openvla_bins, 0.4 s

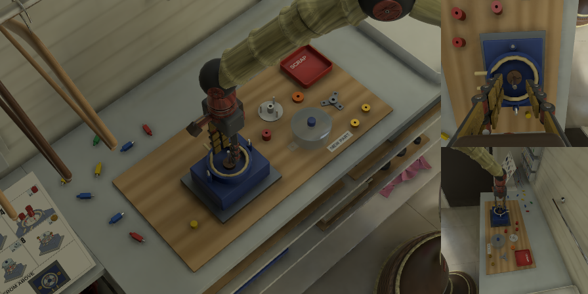R 17 8 1674, 8 54 84, 65 61 -45, 40. Camera 1563, -7 -54 -84

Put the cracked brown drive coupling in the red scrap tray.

130 144 152 128 128 128 78
